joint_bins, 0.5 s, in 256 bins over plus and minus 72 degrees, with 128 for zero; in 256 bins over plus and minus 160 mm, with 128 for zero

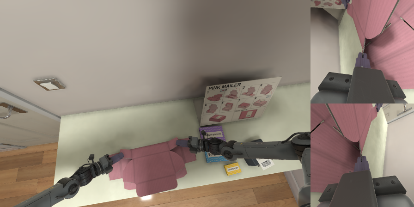R joints 32 54 -110 88 19 18 -35, 295 -169 49, 31 79 -52, 46 36 81, 2. L joints 24 55 -97 88 11 19 -40, 294 171 49, 31 -79 -53, -46 36 -81, 2. Torso joints 719. Base. Head -12 68. Camera 216 -12 927, 37 -8 -92, -21 -98 0

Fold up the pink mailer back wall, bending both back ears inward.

140 126 136 121 89 143 179 0 143 125 131 120 91 141 181 0 129 128 128 128 128 128
